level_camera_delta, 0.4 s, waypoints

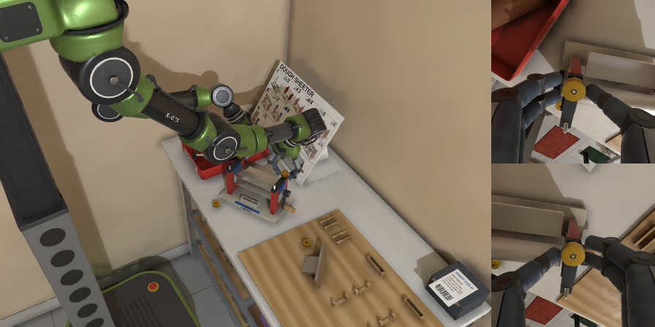R 126 1073 1088, 1 100 0, 95 -1 -32, 26, tips 0 -22 146, 12 22 146, -12 21 147. L -24 1072 1181, -2 100 0, 89 2 -46, 26, tips 0 22 146, 12 -21 147, -12 -21 147. Base. Camera 1223, 0 69 73, 100 0 0

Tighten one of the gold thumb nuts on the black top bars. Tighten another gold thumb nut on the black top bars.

R499499501500459502492t500504499i500494500m500495500 L502500500500460497485t500489496i500509498m500508498 B500500500
